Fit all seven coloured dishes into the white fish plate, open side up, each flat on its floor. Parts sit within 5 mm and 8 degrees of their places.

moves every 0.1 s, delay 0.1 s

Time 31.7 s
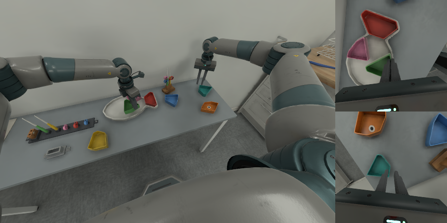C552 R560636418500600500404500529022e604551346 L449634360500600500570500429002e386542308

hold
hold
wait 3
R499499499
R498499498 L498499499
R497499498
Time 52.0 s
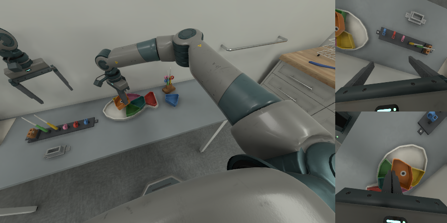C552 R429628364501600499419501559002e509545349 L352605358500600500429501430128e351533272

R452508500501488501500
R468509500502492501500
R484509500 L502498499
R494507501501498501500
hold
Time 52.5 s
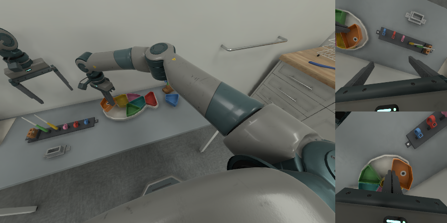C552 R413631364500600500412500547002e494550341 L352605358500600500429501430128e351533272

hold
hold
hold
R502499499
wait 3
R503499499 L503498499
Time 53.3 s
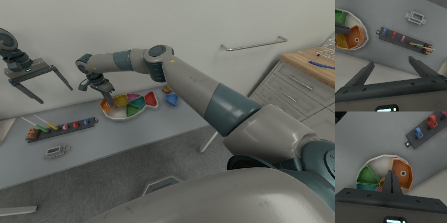C552 R413632364500600500412500547002e494551341 L352605358500600500429501430128e351533272

R504499499
hold
L503498500
hold
hold
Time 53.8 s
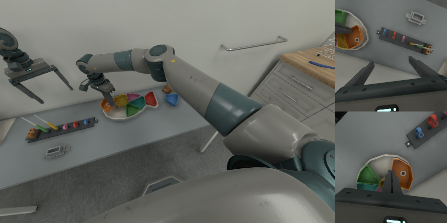C552 R413633364500600500412500547002e495551341 L353605358500600500429501430128e351533272

hold
R501500499
R500503499501499500500
R500509499
R501515499
R502519500
R502520500
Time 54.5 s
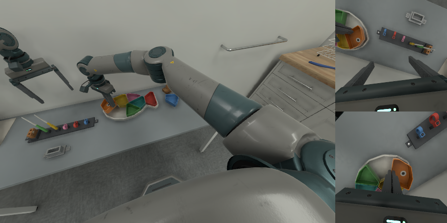C552 R413636365500600500411500546002e494553341 L353605358500600500429501430128e351533272

R502518500
R502515499
R501510499
R501506499500500500512
hold
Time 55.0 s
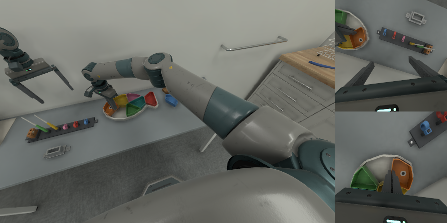C552 R413643365500600500411500546003e493557340 L353605358500600500429501430128e351533272

R502499499
R502493499
R503485499500500501508
R508473500
R516464502500499500500
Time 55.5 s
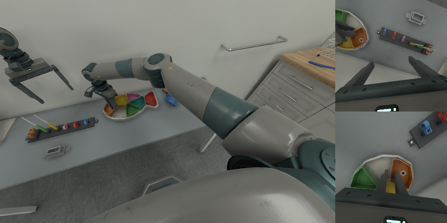C552 R413642365500600500411500546022e493557340 L353605358500600500429501430128e351533272

R533462507500498500500
R550468510500496500500e549473528 Le502502504
R564477514500495500500
R571484515500495500500
R574491515499494500500
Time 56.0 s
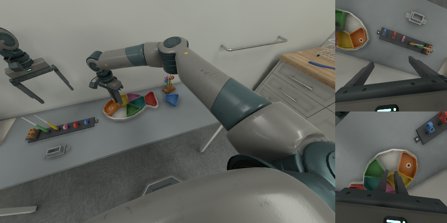C552 R429629368500600501409499542022e515545352 L353605358500600500429501430128e351533272

R574494515499494499500
R574497515499494499500
R575498515499494499500
R575499516499495499500
R575500516499495500500e565498506
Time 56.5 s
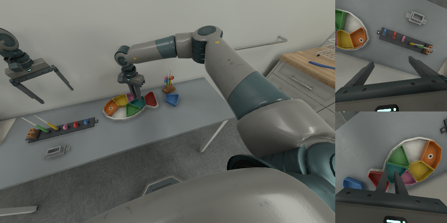C552 R458627375500600501406499534022e543542359 L352605358500600500429501430128e351534272

R574500516500495500500e565496502
R574500515500494500500
R574500515500494499500
R574501515499494499500
R573504516499494499500
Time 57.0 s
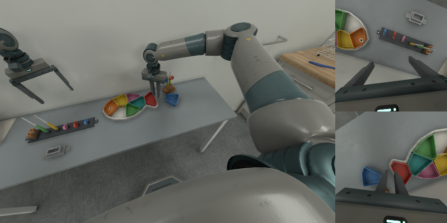C552 R487628381499600501404499527022e570541358 L352605358500600500429501430128e350534272

R572508515500495500500
R567514514500495500500
R559520512500496500500e540510489
R542523509500497499500
R526522505500498499500
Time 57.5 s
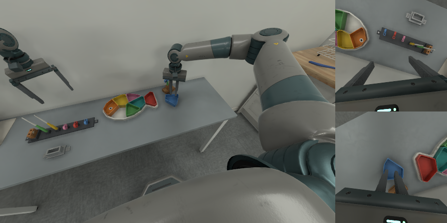C552 R513633387499600500402499520022e590544353 L352605358500600500429500430128e350534272

R512515502
hold
R502502499
hold
hold
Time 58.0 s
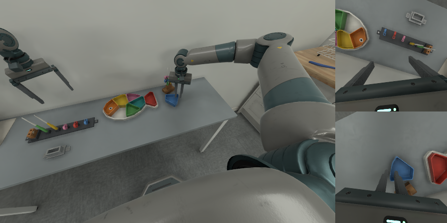C552 R518638388500600500402500519022e592546353 L352605358500600500429500430128e350534272

hold
hold
hold
R499499499
hold
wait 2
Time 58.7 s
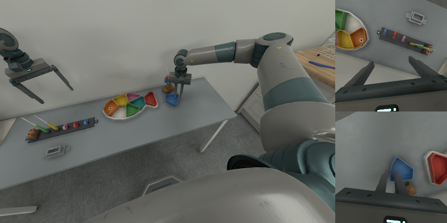C552 R517638388500600500402500519022e592546353 L352605358500600500429500430128e350534272

hold
R500505499
R500511498
R500517498
R501519498
R501516499
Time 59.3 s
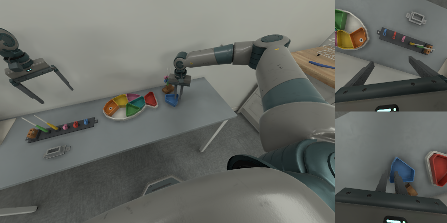C552 R517642388500600500402500519022e591548353 L352605358500600500429500430128e350534272

R501511499500501500478
hold
R500501499
hold
R500499499
R500494499
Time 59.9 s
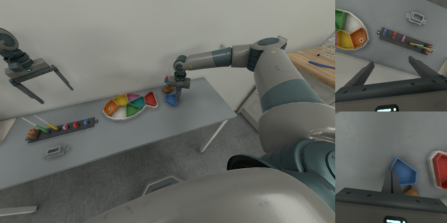C552 R517645388500600500402500520002e590550353 L352605358500600500429500430128e350534272

R500487499
R500473499
R496462497500502501500
R481459491500508501500
R465463484500515500500e476481507
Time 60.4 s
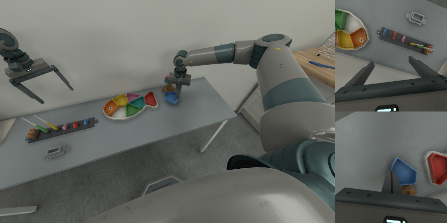C552 R515635387500600500403499522002e591545353 L352605358500600500429500430128e350534272

R451473478500520500500e461483511
R444482476500523500500
R442489475499524500500
R442493474499525500500
R442495474500525501500
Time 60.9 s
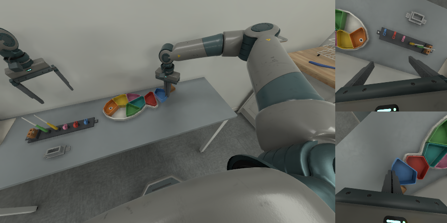C552 R494628379500600500414501551002e575540357 L352605358500600500429500430128e350534272

R442497474500525501500
R441498474500525501500
R441499474500525501500e444499502
R441499475500524501500
R442499475501524501500
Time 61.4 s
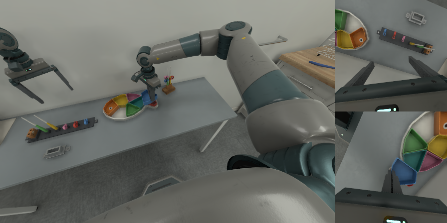C552 R470627369500600500436500577002e553539359 L352605358500600500429500430128e351533272

R442499475500525501500
R443499474500525500500
R443499474500525500500
R442499474501525501500
R442500474501525501500
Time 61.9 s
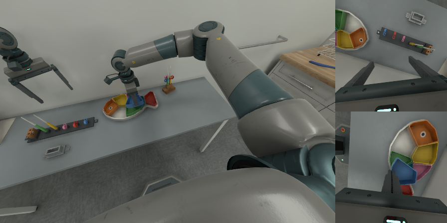C552 R447627359501600499466501594002e530539356 L352604358500600500429501430128e351533272

R443502475501524501500
R446504476500523501500
R451506479500521501500
R462508483500516501500
R475510488501511501500
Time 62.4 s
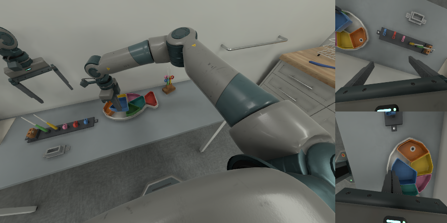C552 R426629350500600499497501600002e509543349 L353605358500600500429501430128e351533272

R487509493
R495507497
R499504499
hold
hold
